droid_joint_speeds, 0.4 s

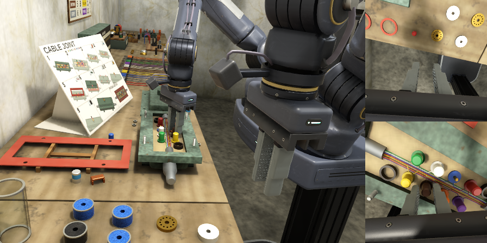R joints 3 49 35 110 -59 55 46, 401 -46 75, 0 0 -100, 42 -91 0, 23. L joints 13 13 -15 96 -16 64 -22, 392 435 217, -1 0 -100, 0 -100 0, 23. Torso joints 585. Base. Camera 601 729 427, -25 -89 -38, -97 24 9

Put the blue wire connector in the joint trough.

[0.00, -0.04, 0.03, -0.01, 0.05, 0.04, -0.03, 0.79, 0.00, 0.00, 0.00, 0.00, 0.00, 0.00, 0.00, 0.79, 0.000, 0.000, 0.000, 0.000]
